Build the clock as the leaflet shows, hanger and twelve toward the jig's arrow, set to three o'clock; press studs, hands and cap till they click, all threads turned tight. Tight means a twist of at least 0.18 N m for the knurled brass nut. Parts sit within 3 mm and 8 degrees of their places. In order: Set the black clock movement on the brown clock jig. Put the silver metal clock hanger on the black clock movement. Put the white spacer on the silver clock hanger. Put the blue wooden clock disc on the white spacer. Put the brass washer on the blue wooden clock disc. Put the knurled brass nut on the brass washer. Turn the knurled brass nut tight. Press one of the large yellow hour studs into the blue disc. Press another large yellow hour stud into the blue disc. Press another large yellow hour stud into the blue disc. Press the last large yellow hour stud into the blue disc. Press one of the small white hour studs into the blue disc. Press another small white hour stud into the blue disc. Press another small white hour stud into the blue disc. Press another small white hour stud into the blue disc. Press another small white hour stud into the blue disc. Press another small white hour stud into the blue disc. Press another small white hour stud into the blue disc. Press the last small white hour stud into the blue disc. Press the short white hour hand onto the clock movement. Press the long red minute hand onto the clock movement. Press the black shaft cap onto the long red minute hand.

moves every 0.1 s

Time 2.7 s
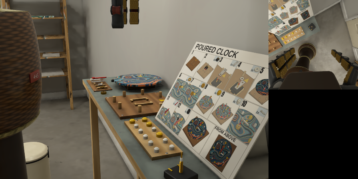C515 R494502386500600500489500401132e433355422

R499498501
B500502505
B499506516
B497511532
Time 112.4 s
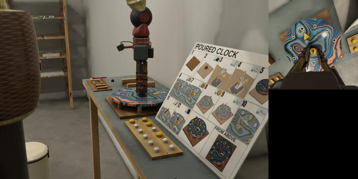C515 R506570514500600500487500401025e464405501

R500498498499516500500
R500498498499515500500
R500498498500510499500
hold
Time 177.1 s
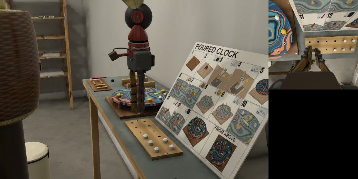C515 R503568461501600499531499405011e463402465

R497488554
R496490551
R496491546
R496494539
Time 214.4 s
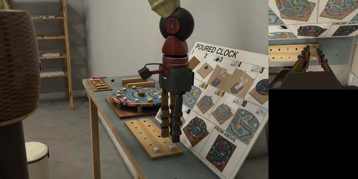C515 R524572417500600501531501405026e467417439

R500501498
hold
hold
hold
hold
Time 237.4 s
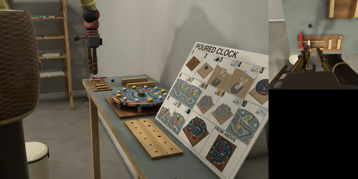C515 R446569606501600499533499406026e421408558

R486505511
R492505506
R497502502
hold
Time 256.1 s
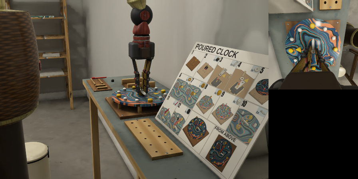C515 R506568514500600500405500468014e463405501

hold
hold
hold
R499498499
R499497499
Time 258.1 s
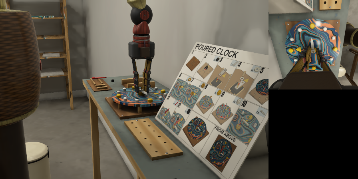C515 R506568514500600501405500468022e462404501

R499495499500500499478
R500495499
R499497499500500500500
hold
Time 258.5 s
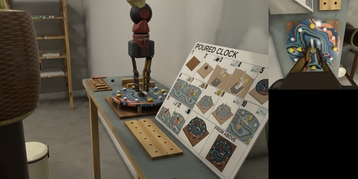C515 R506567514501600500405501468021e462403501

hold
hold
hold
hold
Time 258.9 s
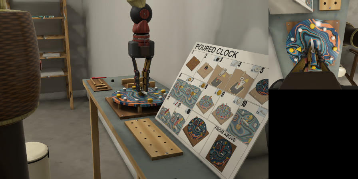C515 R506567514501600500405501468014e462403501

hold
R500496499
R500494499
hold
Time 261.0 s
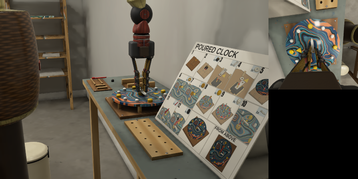C515 R506567514500600500403500476014e463404501

R500508499
hold
hold
R499505499
R499502499
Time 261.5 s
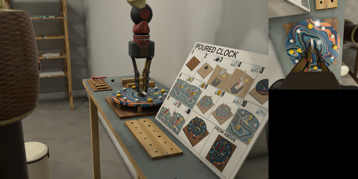C515 R506567514500600500403500476014e463404501

R499499499
R499497499
hold
hold
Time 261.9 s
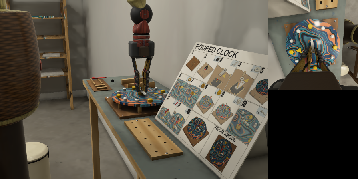C515 R506567514500600500403500476014e462403501

hold
R500497499500500499512
hold
hold
hold
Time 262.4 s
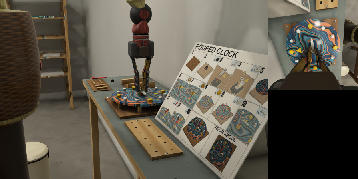C515 R506567515501600500403501475014e462403501

hold
hold
hold
hold
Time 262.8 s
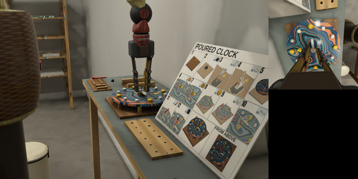C515 R506567514501600500403501475026e462403501

R498494499
R498486500
R495480507500497500500
R489479517500492500503
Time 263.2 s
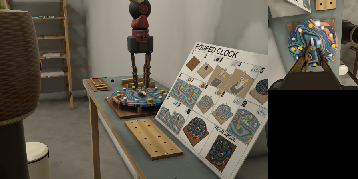C515 R505561517501600500404501473026e460399502

R483484527500487501500
R478491534500484501500
R476498538500482500500
R476501540500481500500
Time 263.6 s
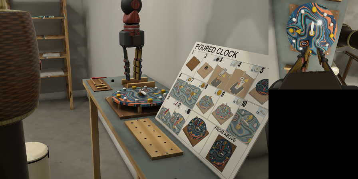C515 R496559531501600500413501451029e454395510

R475502539500481500500
R475503539500481501500
R475503539501481501500
R475503539501481500500
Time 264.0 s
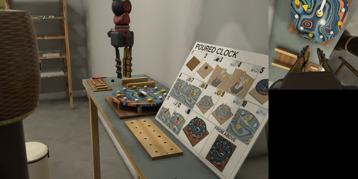C515 R486561548501600499430500429029e448396522

R475503539501481500500
R476503539501481500500
R476503539501481501500
R476503539501481501500
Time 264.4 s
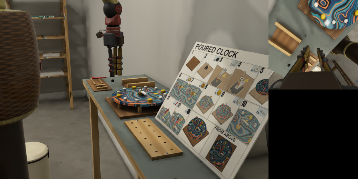C515 R475563565501600500452500412029e441398533

R476503539501482500500
R476503539501482500500
R476503539500481500500
R476502540500481500500
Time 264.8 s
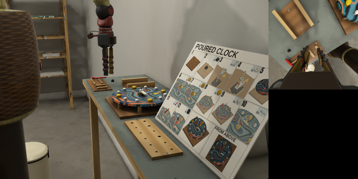C515 R465564582501600499478500402029e434402544

R476502540501481500500
R475503539501481501500
R476503539501481501500
R476503539501481500500
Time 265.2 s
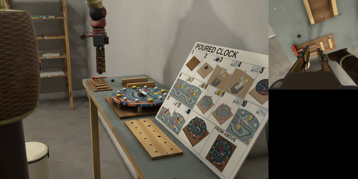C515 R456566597501600500502499400029e426406554

R477503537501482500500
R479502534501484500500
R482503529500486501500
R484504523500489501500
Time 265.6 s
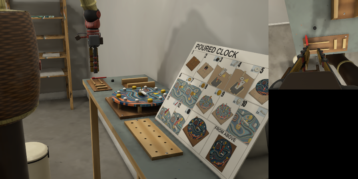C515 R446569613501600499528499404029e420411561

R488504517501492500500
R493505511501494500500
R496504505
R498501501501499500500
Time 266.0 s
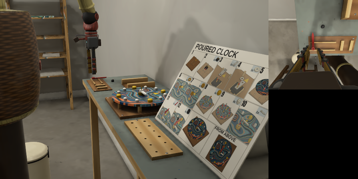C515 R444571618501600499535499406029e417415564

hold
R500498498
hold
hold
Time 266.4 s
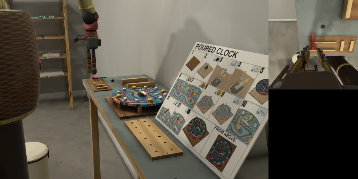C515 R444571618501600500535500406029e417415564

R499507499500501500500
R499515498500502500500
R499516497
R500510498500501500471
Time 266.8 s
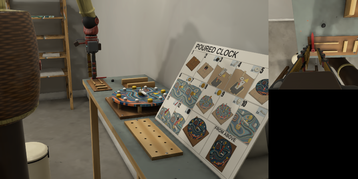C515 R444577618501600500533499406029e418419565

R499504499
R499502498
hold
hold
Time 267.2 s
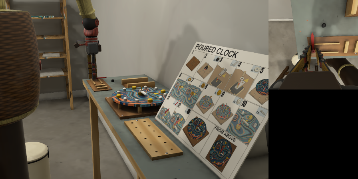C515 R444578618501600500533499405015e418421566

hold
hold
hold
R499496498
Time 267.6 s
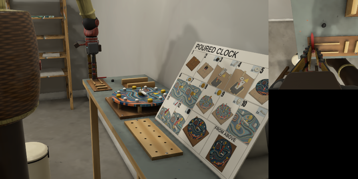C515 R444578618501600500533499405014e418421566

R500490496
R503483492
R510481482
R517482470
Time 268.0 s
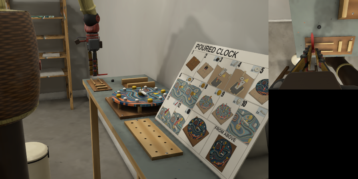C515 R446573615501600500533500405014e419415563

R522486460
R526487454
R527489451
R528490451
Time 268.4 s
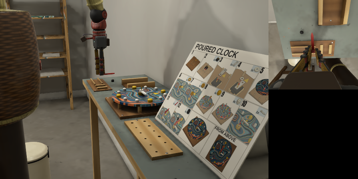C515 R458568594501600500533500406014e427407553

R527491451
R527491451500501500500
R527490451
R527491450
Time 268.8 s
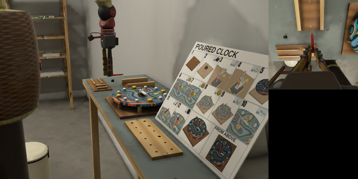C515 R470565574500600501532501405014e437402541

R528490451
R528490451
R528490452
R528491451
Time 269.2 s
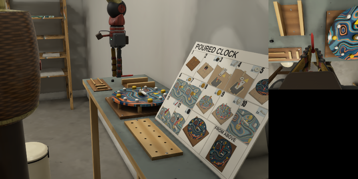C515 R482562554500600501532501405014e445398528

R528491451
R528491451
R528491451499501499500
R528491452
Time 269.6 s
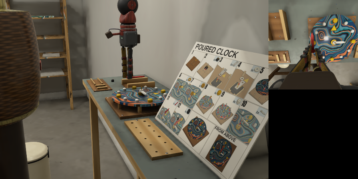C515 R495559534501600501531501405014e452395515

R525492455
R523493459
R520496465
R516498472
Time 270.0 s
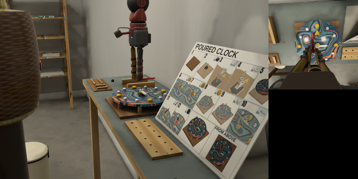C515 R504557518501600501531500405014e457394503

R510502482
R505505490
R501504496
R500501499500500500500
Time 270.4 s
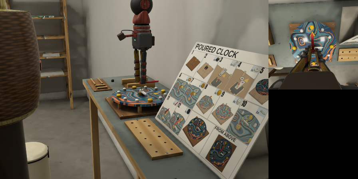C515 R507559514501600500531500405014e459396500

hold
hold
hold
R498500499500501500500
R498501500
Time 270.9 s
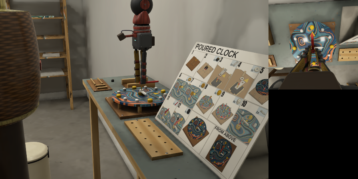C515 R506559514501600500531500405014e459397500

R498503500
R499504499
R499504499
R500504499
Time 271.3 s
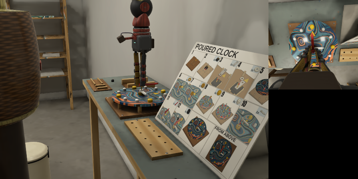C515 R506561515501600500530500405014e460398501

R499504499
R499505499
R499504499
R499504499
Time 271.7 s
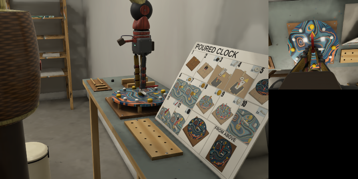C515 R506564515501600500530500405014e461400501

R499504499
R499504499
hold
R499499499
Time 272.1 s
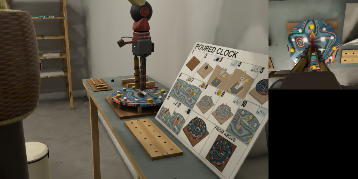C515 R506565515501600500530500405014e461402501

hold
hold
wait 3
R499502499
R499504499
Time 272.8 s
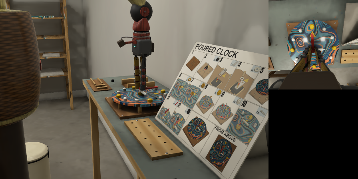C515 R506565515501600500530500405014e461402501

R499507499
R499509499
R499509499
hold
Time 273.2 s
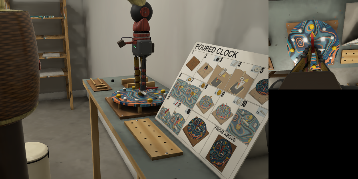C515 R506565515501600500530500405014e462403501

R499505499
R499501499
R498499499
R498497499
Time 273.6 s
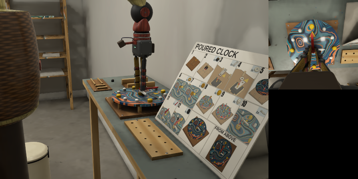C515 R506566515500600500530500405014e462402501

hold
hold
R499497499
R499497499500500500512
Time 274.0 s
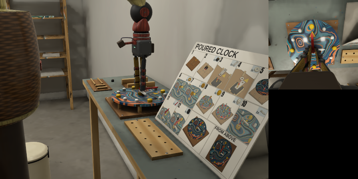C515 R506566515501600500530500405014e461402501

hold
hold
hold
hold
hold
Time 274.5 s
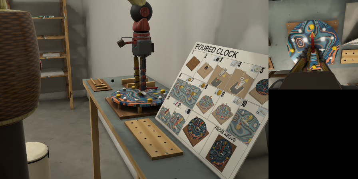C515 R506565515501600500530500405022e461402501

hold
hold
R499495500
R499487500
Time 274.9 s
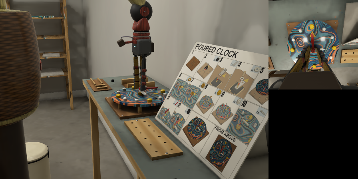C515 R506564515501600500530500405026e461401501

R497480507
R493479518
R488483530
R485490541
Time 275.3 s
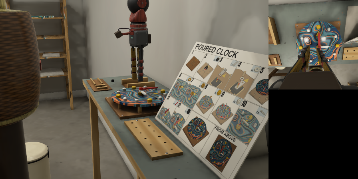C515 R503557524501600500530500405026e457395505

R482496547
R482500549
R482501549
R482502548
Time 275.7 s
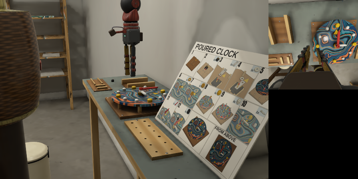C515 R495558545501600499530499405026e452396518

R482502548
R482502548
R482502549
R482502549
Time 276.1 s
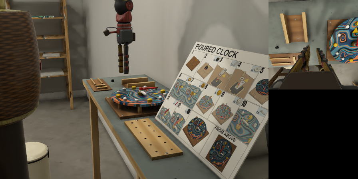C515 R488559566501600499530499405026e446399531

R482502549
R482502548
R482502548
R482502548501499500500
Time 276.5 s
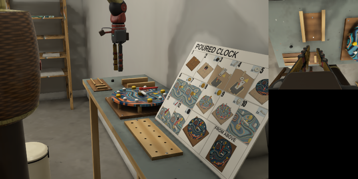C515 R480561587501600499530499405026e440404543

R482504548
R483505548
R483508544
R485511539
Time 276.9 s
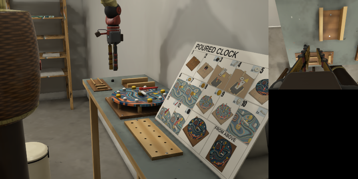C515 R473564607501600499531499405026e434411553

R489514530
R492517520
R495516512
R497514504
